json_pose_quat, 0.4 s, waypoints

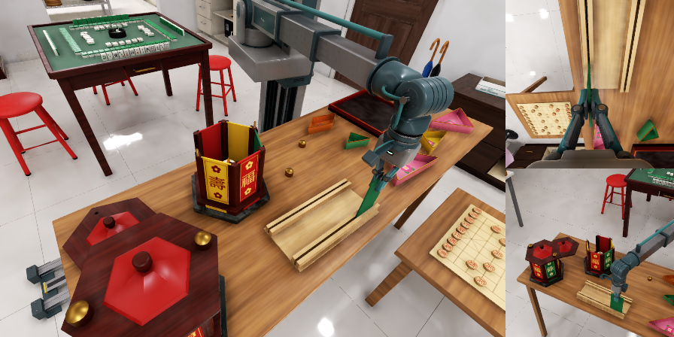R 106 894 136, -1 3 -100, 21 -98 -3, 3. Base. Camera 574 1157 577, -31 -65 -69, -92 39 5
{"arm": {"position": [0.106, 0.894, 0.136], "rotation": [0.017, -0.994, -0.108, 0.002], "gripper": 0.003}, "base": [0.000, 0.000, 0.000]}

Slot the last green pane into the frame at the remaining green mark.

{"arm": {"position": [0.140, 0.874, 0.267], "rotation": [0.013, -0.977, -0.213, 0.002], "gripper": 0.000}}
